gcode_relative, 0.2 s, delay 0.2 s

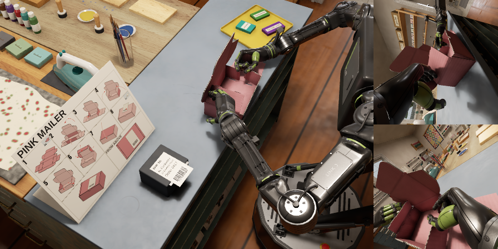R 442 -134 924, 17 97 -14, 98 -18 -3, 7, tips 20 28 123, 17 58 123, 6 43 73, -10 40 65, -21 39 59. L 496 107 945, 63 -30 -71, 11 95 -30, 63, tips 15 -7 124, 21 -83 125, 4 -86 125, -12 -87 121, -28 -89 109. Base. Camera 341 941 1955, 18 -59 -79, -96 -28 -1

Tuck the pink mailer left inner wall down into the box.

T1 G91 G1 X-0.1 Y-0.3 Z-1.3 A0.0 B0.0 C0.0 S4.6
T1 M100 (thumb) -0.3 -6.3 2.4
T1 M100 (index) -0.4 6.6 2.3
T1 M100 (middle) 0.0 0.0 -1.3
T1 M100 (ring) 0.0 -0.1 -1.3
T1 M100 (little) 0.4 0.0 -2.3
T2 G91 G1 X-0.5 Y-6.8 Z-1.4 A-1.0 B0.0 C0.0 S51.6
T2 M100 (thumb) -1.0 7.2 0.0
T2 M100 (index) -0.1 -3.4 -0.8
T2 M100 (middle) 0.0 1.3 0.0
